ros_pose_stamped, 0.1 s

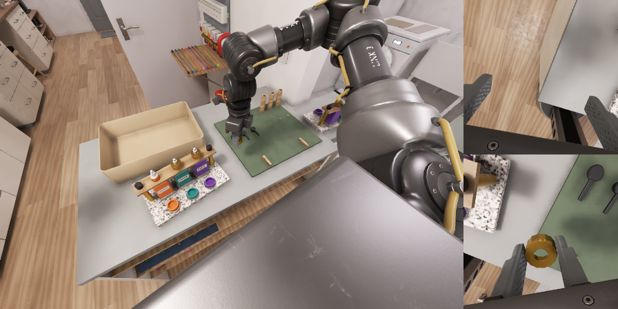R 448 -296 145, -1 0 -100, 56 -83 0, 34. L 523 357 268, 0 0 -100, 0 -100 0, 110. Base. Head -34 53. Camera 112 -41 604, 50 -34 -80, -56 -83 0
right_pose: {position: {x: 0.4481, y: -0.2960, z: 0.1448}, orientation: {x: 0.955, y: 0.296, z: -0.004, w: 0.001}}
right_gripper: {position: 0.0338}
left_pose: {position: {x: 0.5229, y: 0.3572, z: 0.2679}, orientation: {x: -1.000, y: 0.000, z: 0.000, w: 0.000}}
left_gripper: {position: 0.1100}
base: {forward: 0.0000, left: 0.0000, turn_left: 0.000}
head: {pan: -0.596, tilt: 0.922}

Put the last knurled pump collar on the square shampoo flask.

right_pose: {position: {x: 0.4523, y: -0.2421, z: 0.1666}, orientation: {x: 0.950, y: 0.312, z: -0.001, w: -0.002}}
right_gripper: {position: 0.0258}
left_pose: {position: {x: 0.5228, y: 0.3569, z: 0.2680}, orientation: {x: -1.000, y: 0.000, z: 0.000, w: 0.000}}
